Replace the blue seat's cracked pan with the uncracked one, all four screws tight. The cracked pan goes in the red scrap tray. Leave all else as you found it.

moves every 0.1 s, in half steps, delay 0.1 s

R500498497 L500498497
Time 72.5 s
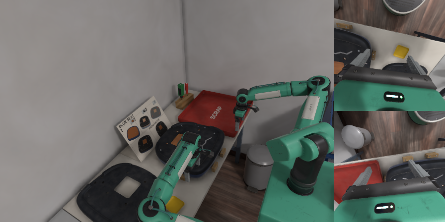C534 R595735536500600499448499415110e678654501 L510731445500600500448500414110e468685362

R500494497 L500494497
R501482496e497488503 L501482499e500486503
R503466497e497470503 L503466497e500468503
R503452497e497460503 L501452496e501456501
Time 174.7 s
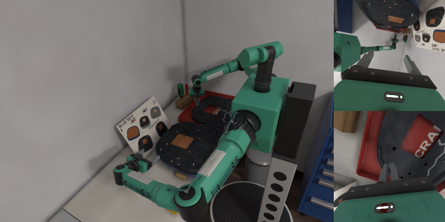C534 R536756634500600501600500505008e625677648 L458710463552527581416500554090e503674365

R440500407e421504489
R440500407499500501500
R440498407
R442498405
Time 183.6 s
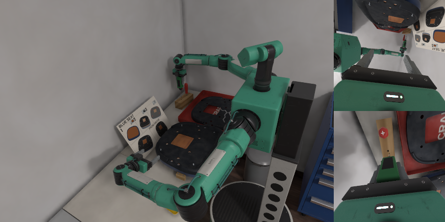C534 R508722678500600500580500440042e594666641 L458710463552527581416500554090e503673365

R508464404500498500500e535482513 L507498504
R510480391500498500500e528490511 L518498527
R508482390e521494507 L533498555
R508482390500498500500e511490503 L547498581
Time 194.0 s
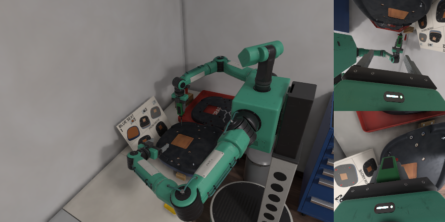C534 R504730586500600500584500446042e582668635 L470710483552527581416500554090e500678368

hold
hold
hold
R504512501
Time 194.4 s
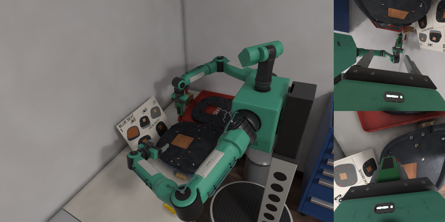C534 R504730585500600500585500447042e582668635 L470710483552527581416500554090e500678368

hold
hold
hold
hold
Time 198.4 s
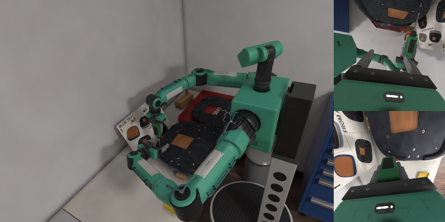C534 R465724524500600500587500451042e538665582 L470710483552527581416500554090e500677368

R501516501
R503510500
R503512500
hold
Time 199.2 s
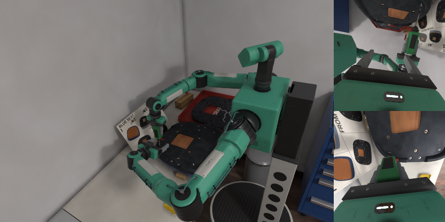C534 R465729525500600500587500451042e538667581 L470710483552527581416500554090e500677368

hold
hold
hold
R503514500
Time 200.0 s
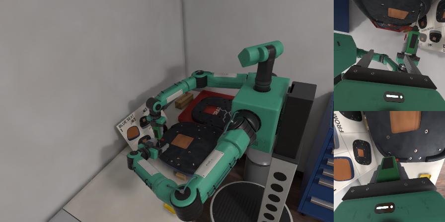C534 R465729525500600501587500451042e538668581 L470710483552527581416500554090e500677368

R503512500
R503512500
hold
R503512500
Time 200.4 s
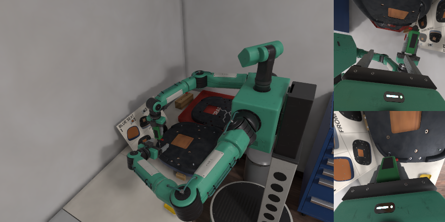C534 R465730525500600501587500451042e538668581 L470710483552527581416500554090e500677368

hold
R503512500
hold
hold
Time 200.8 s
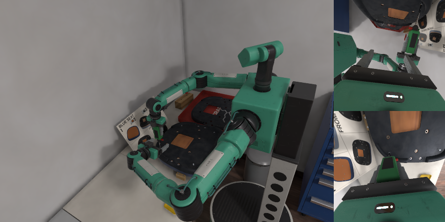C534 R465730525500600501587500451042e538668581 L470710483552527581416500554090e500677368

R503512500
hold
hold
hold
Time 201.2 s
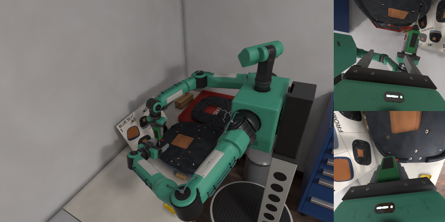C534 R465730525500600501587500451042e538668581 L470710483552527581416500554090e500677368

R503512500
hold
hold
hold
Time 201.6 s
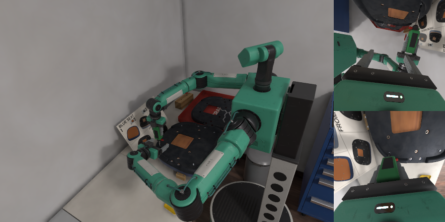C534 R465730525500600501588500453042e538668581 L470710483552527581416500554090e500677368

hold
hold
hold
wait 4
R501504501
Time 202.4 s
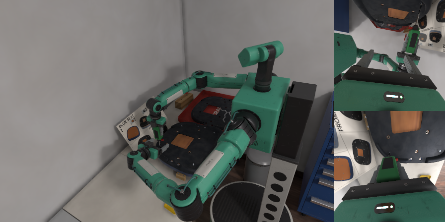C534 R465730525500600501588500452042e538668581 L470710483552527581416500554090e500677368

R501500501
R503498500499498501500
R503496500499492501500
R503492500
R503486500
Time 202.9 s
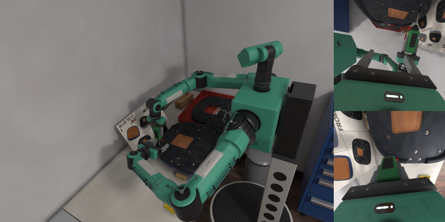C534 R465730525500600500589500455042e538668581 L470710483552527581416500554090e500677368

R503486500
R504490501
hold
hold
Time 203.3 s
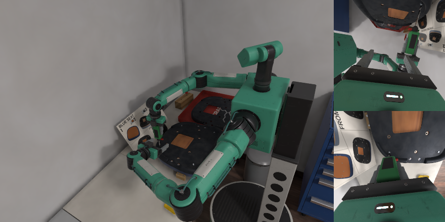C534 R465729525500600500589500455042e538668582 L470710483552527581416500554090e500677368

R521476487500504500500
R542460472500510500500
R565466455
R583486442500500500500e504492510
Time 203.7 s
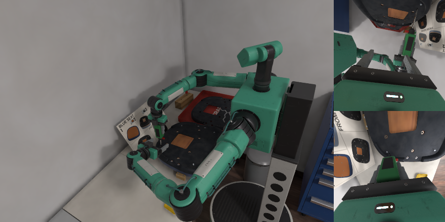C534 R470724521500600500587500451042e539665584 L470710483552527581416500554090e500677368

R593496435e503496506
R593498435500498500500e499494496
R590498435500496500500e497500492
R592496433e493500482
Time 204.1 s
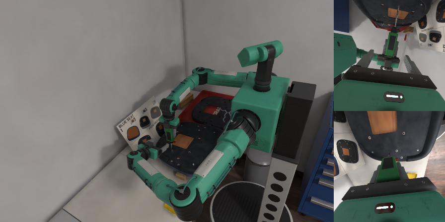C534 R489723507499600501588501453042e540664584 L470710483552527581416500554090e500677368

R592496433e493496479
R592496433500496500500
R580496442
R569496450
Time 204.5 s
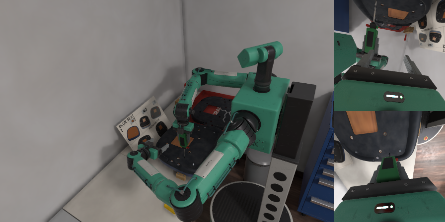C534 R506723494499600501589501455042e538663581 L470710483552527581416500554090e500678368

R542498472
hold
hold
hold
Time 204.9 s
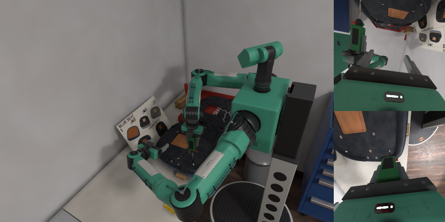C534 R516723487500600501589500455042e537663577 L470710483552527581416500554090e500678368

R506510503
R510524504
R507524504
R503516503
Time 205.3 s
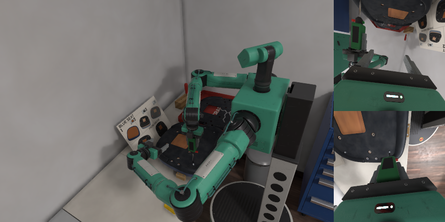C534 R516727488500600501589500455042e537666578 L470710483552527581416500554090e500678368

R503514500
R503512500499498501500
R503512500
hold
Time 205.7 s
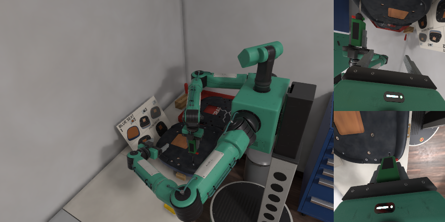C534 R517728488500600501590500456042e537666578 L471710483552527581416500554090e500678368

hold
hold
R501512501
hold
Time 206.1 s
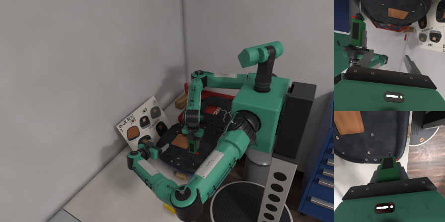C534 R516728488500600501590500456042e537666578 L470710483552527581416500554090e500678368

R501512501
hold
R503510500
R503512500
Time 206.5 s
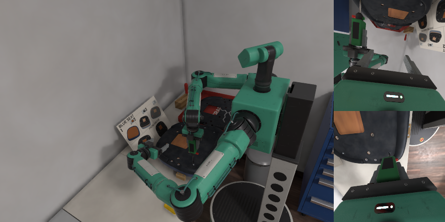C534 R516729488500600500590500456042e537667578 L470710483552527581416500554090e500678368

hold
hold
hold
R500512500
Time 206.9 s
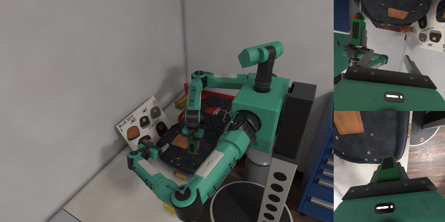C534 R517729488500600500590500456042e537667578 L470710483552527581416500554090e500678368

hold
R503512500
R503512500
hold
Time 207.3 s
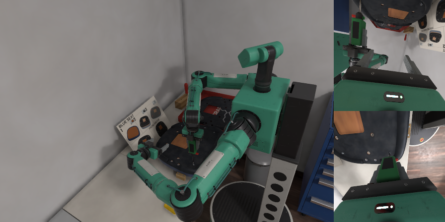C534 R517729488500600501590500456042e537667578 L470710483552527581416500554090e500678368

R501512501
hold
hold
hold
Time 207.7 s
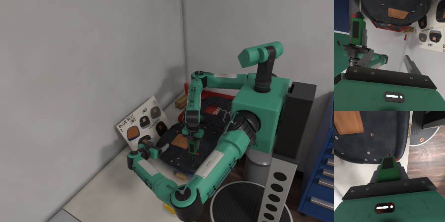C534 R516730488500600500590500456042e537667578 L470710483552527581416500554090e500678368

hold
R501510499
hold
R503510500
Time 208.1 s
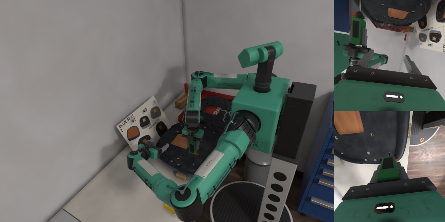C534 R516730488500600501590500457042e537667577 L470710483552527581416500554090e500678368

hold
R501512501
hold
hold
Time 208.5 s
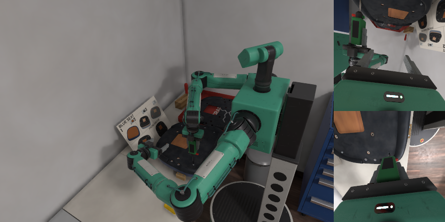C534 R516730488500600501590500457042e537667578 L470710483552527581416500554090e500678368

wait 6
R501504501
R501500501
R501498501499498501500 L503498500
R503496500499494501500
R503490500499494501500
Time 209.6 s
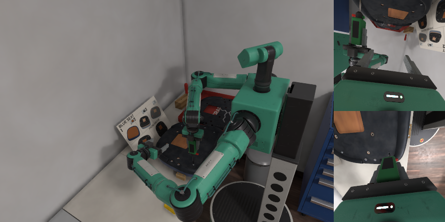C534 R516730488500600500591500459042e537667578 L470710483552527581416500554090e500678368

R503486500
R503486500e500488500
hold
hold
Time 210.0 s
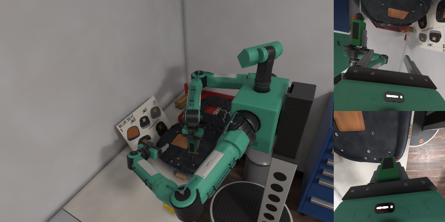C534 R516728488500600500592500460042e537666578 L470710483552527581416500554090e500677368

hold
R513476516500506500500
R526460537500510500500
R541468564
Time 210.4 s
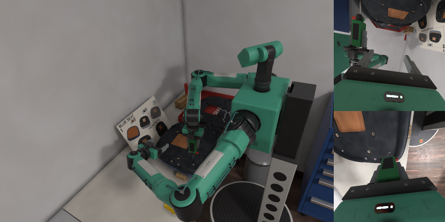C534 R517727489500600500591500459042e538665580 L470710483552527581416500554090e500677368

R551488582
R557496590
R557498590501498499500e547496586
R557496588e553492586
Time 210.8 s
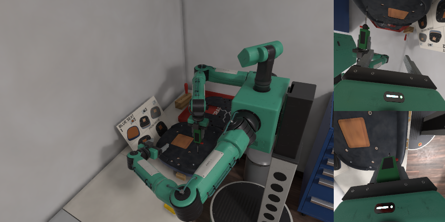C534 R527723505500600499590500456042e545663596 L470710483552527581416500554090e500677368

R557496588503498500500e558492583
R558498592e567496583
R558498592500498500500e577500585
R557498590500498500500
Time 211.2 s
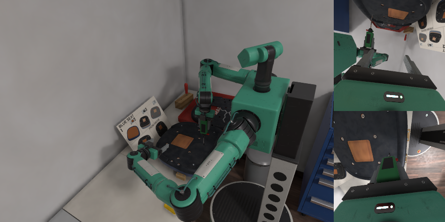C534 R539723524499600500591501458042e558662615 L470710483552527581416500554090e500678368

R558498589501496499500
R558498589
R557498590
R551498582501498499500
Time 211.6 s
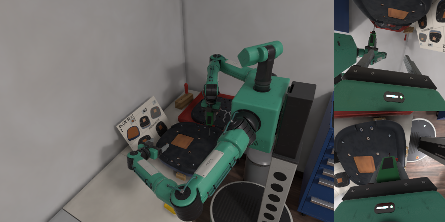C534 R551723543500600500591500460042e578662632 L470710483552527581416500554090e500677368

R543498565
R526498537
hold
hold
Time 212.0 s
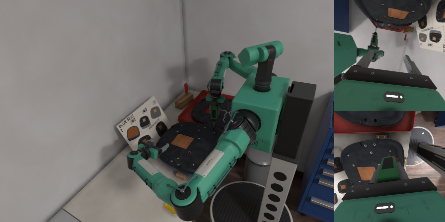C534 R560723557500600500592500460042e596663641 L471710483552527581416500554090e500677368

hold
R506514500
R511528500e503514503
R508526500e501514501
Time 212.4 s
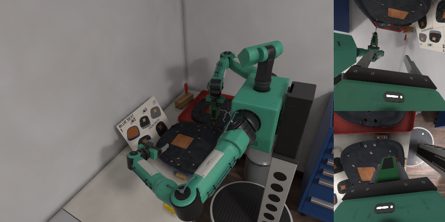C534 R560725556500600500592500460042e596665642 L470710483552527581416500554090e500677368

R503516500e499512499
R503514500e500510500 Le497500503
R503512500
R501514501
